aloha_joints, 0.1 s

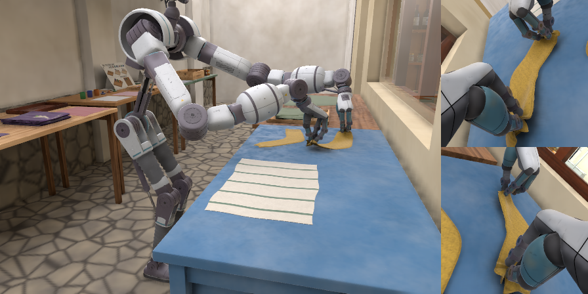R joints 59 28 -36 92 41 -71 4, 798 -120 867, 0 0 -100, 87 50 0, 0, tips 21 41 153, 31 58 153, 7 59 154. L joints 81 11 -38 41 70 -74 -71, 932 72 872, 9 1 -100, -17 99 -1, 0, tips 21 -46 154, 30 -65 156, 6 -62 155. Torso joints 497. Base. Camera 801 -1694 1272, -26 93 -28, 97 26 -2
[1.421, 0.190, -0.658, 0.723, 1.228, -1.299, -1.239, 0.00, 0.021, -0.046, 0.154, 0.030, -0.065, 0.156, 0.006, -0.062, 0.155, 1.021, 0.489, -0.632, 1.612, 0.714, -1.236, 0.078, 0.00, 0.021, 0.041, 0.153, 0.031, 0.058, 0.153, 0.007, 0.059, 0.154, 0.497, 0.000, 0.000, 0.000]

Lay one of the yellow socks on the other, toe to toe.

[1.404, 0.228, -0.673, 0.839, 1.238, -1.329, -1.161, 0.00, 0.023, -0.067, 0.148, 0.029, -0.054, 0.150, 0.006, -0.056, 0.152, 1.039, 0.492, -0.627, 1.644, 0.722, -1.279, 0.098, 0.00, 0.022, 0.056, 0.149, 0.030, 0.051, 0.151, 0.007, 0.056, 0.152, 0.497, 0.000, 0.000, 0.000]
